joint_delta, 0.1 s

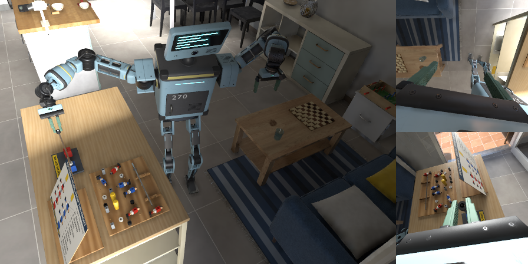R joints 76 121 -73 83 -34 59 -65, 281 -721 341, 70 18 -69, 25 -97 0, 19. L joints 14 132 25 105 137 -97 28, 334 367 513, 0 0 -100, 0 -100 0, 110. Torso joints 488. Base. Camera 1423 -359 1403, -67 23 -71, 25 97 8

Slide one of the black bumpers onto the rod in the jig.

R522490440507510466467482 B500500500
